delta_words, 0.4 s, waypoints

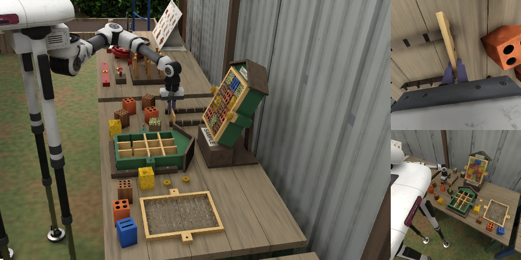R -64 924 1744, 0 100 0, -97 0 -22, 7. Base. Camera 1730, 3 51 86, 100 -6 0

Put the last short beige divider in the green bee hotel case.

R left 5 up 68 near 14 tipaway 0 close 7
